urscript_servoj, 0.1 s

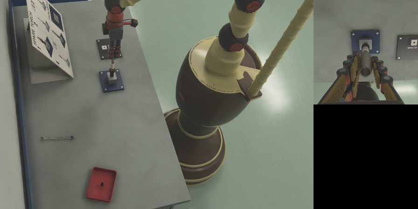R joints 20 2 29 97 0 52 -11, 514 -171 218, -1 1 -100, -16 -99 -1, 24. Torso joints 251. Base. Camera 932 759 1432, -33 -43 -84, -90 42 14
servoj([0.3455, 0.0424, 0.5110, 1.6934, 0.0062, 0.8997, -0.1877])
rq_move(208)
set_torso([0.251])
set_base([0.000, 0.000, 0.0000])

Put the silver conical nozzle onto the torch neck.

servoj([0.3453, 0.0581, 0.5298, 1.6974, 0.0064, 0.8615, -0.1878])
rq_move(254)
